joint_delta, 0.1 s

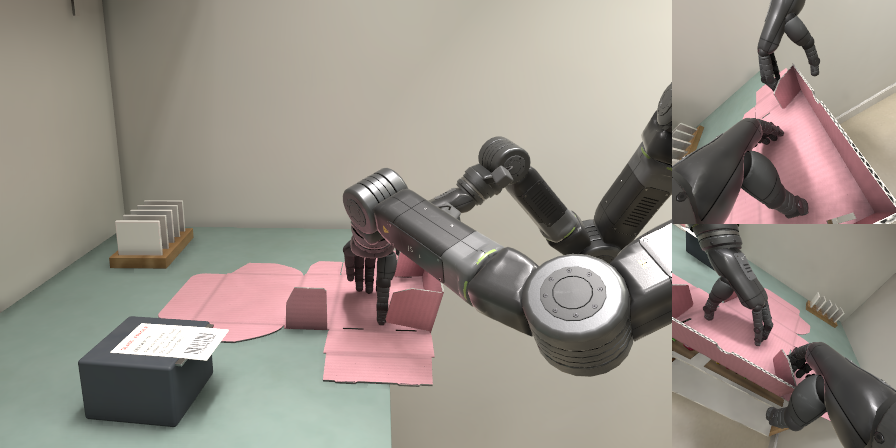R joints 22 21 -14 127 20 -90 26, 468 -170 840, 13 15 -98, 99 7 14, 60, tips 15 9 124, 21 85 126, 4 84 125, -12 85 122, -27 83 111. L joints 64 12 -54 73 73 -72 -36, 542 -33 815, 1 -2 -100, -16 99 -2, 96, tips 16 9 123, 21 -105 124, 4 -106 125, -13 -107 122, -28 -104 103. Torso joints 231. Base. Camera 472 853 1200, 15 -95 -28, -99 -15 -1

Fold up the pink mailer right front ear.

R478487475530467492517501t500500501i501500500m500500500r500500500l500503499 L502494490486491495505500t500499500i500500500m498498501l500498500 B500500500
